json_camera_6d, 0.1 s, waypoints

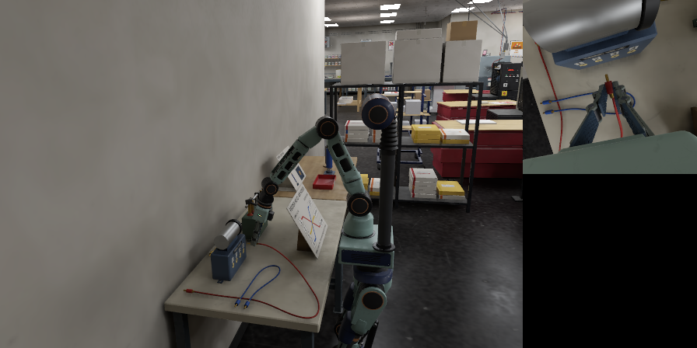R -31 308 1858, -24 91 33, 27 -27 92, 15. Base. Camera 1819, -4 -96 -27
{"arm": {"position": [-0.031, 0.308, 1.858], "rotation": [-0.933, -0.313, 0.180, 0.269, -0.269, 0.925], "gripper": 0.015}, "base": [0.000, 0.000, 0.000]}

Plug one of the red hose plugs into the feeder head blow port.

{"arm": {"position": [-0.024, 0.315, 1.909], "rotation": [-0.937, -0.287, 0.197, 0.278, -0.275, 0.921], "gripper": 0.000}, "base": [0.000, 0.001, 0.000]}
